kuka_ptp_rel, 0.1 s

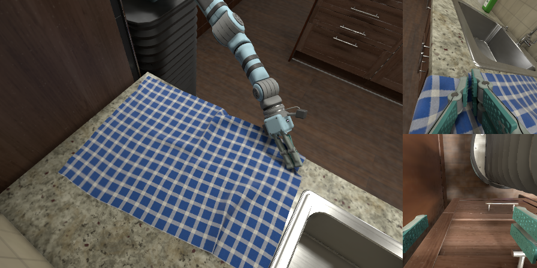R joints -16 13 125 13 -108 8, 222 -255 736, 0 0 -100, 0 100 0, 120. L joints 29 62 22 49 -14 -142, 345 851 932, 48 77 -43, 83 -23 50, 5. Torso joints 331. Camera 747 767 1527, -46 -28 -85, -57 82 3

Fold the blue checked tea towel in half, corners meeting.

L: PTP_REL {A1 -0.41, A2 0.22, A3 0.77, A4 -1.12, A5 -0.59, A6 1.36}
L: GRIP(6.7)
